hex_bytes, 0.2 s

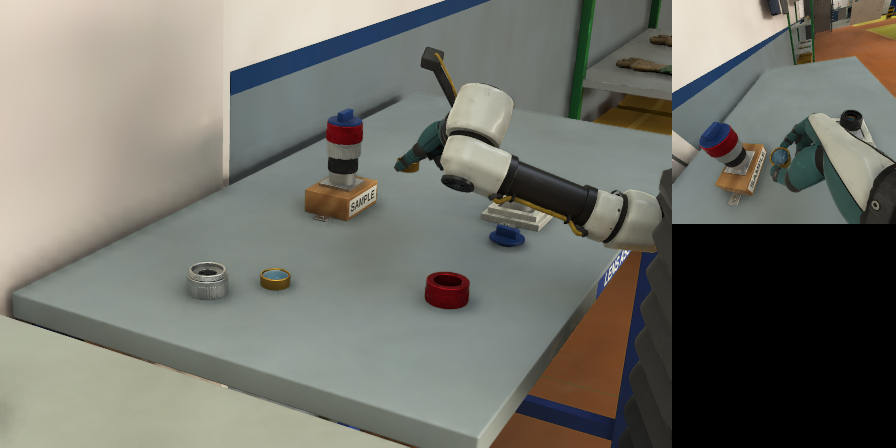R 131 474 1483, -62 67 42, 56 0 83, 16, tips 15 25 124, 15 68 125, 6 45 63, -10 43 55, -22 42 51. Base. Camera 575, 2 36 93, 100 -4 0

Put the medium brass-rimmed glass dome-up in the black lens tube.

715A10684797802876FE2800800800800800800800800800800800800800800800800800800
